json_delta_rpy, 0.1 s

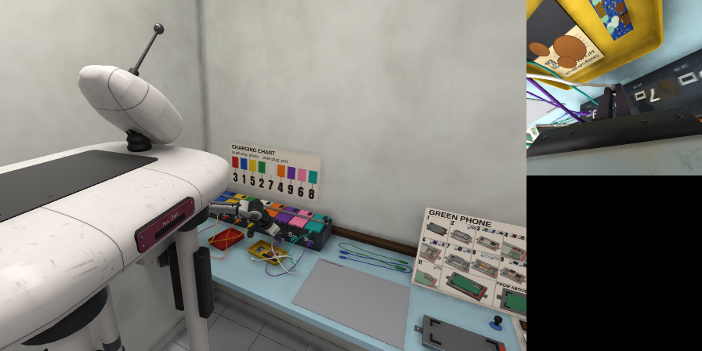R 756 -173 41, 46 -34 -82, 59 80 0, 7. Base. Camera -324 -475 752, 89 31 -34, 34 -94 2

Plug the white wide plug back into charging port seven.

{"arm": {"position": {"x": 2.4, "y": 11.2, "z": 1.2}, "rotation": {"roll": 0.0, "pitch": 0.0, "yaw": 3.0}, "grip": 0.00}}
